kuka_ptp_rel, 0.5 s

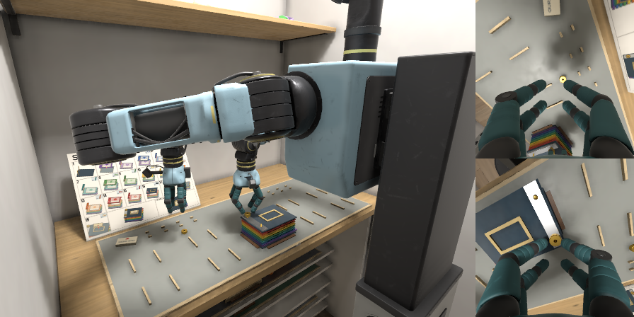R joints 81 6 -105 96 -101 75 -154, 357 55 101, 0 0 -100, 40 92 0, 18, tips 19 -18 131, 19 17 131, -19 17 131, -19 -17 131. L joints 75 58 -91 105 -101 79 18, 457 253 127, 0 0 -100, 87 -49 0, 24, tips 18 20 131, 19 -20 131, -19 -20 131, -19 20 131. Torso joints 746. Base. Camera -256 520 501, 78 -55 -29, -58 -81 -1

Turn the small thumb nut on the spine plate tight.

R: PTP_REL {A1 -0.82, A2 0.20, A3 -0.49, A4 0.03, A5 -1.23, A6 -0.65, A7 4.27}
R: GRIP(7.3)
R: SET_thumb({thumb_x 0.0, thumb_y 4.8, thumb_z -1.9})
R: SET_index({index_x 0.0, index_y -8.6, index_z -3.0})
R: SET_middle({middle_x 0.0, middle_y -8.1, middle_z -2.9})
R: SET_ring({ring_x 0.0, ring_y 8.5, ring_z -2.5})
L: GRIP(24.5)
